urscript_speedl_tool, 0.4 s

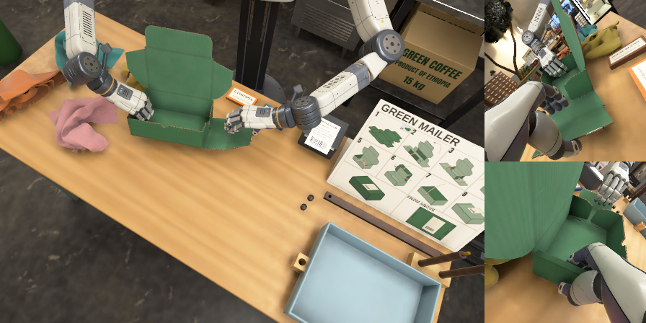R -269 844 567, -2 100 6, 98 3 -18, 4, tips 16 43 123, 22 61 125, 4 62 124, -12 62 120, -27 65 109. L 54 816 503, -39 92 -3, 90 37 -22, 60, tips 15 -9 124, 21 -83 126, 4 -83 125, -13 -84 122, -27 -82 111. Base. Camera 884, 6 90 43, 100 -7 0

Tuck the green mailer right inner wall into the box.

speedl(in_tool([0.000, -0.001, 0.003, -0.01, 0.02, 0.00]), a=5) # right
rq_move(255) # right
set_thumb([0.000, 0.000, 0.000]) # right
set_index([0.001, -0.005, -0.004]) # right
set_middle([0.000, -0.003, -0.002]) # right
set_ring([-0.001, 0.003, 0.003]) # right
set_little([0.000, 0.000, 0.000]) # right
speedl(in_tool([0.010, -0.102, -0.046, -0.03, 0.01, -0.01]), a=5) # left
rq_move(105) # left
set_thumb([0.000, -0.003, 0.000]) # left
set_index([0.000, 0.000, 0.000]) # left
set_middle([0.000, 0.000, 0.000]) # left
set_ring([0.000, 0.000, 0.000]) # left
set_little([0.000, 0.000, 0.000]) # left
set_base([0.000, 0.000, 0.000])
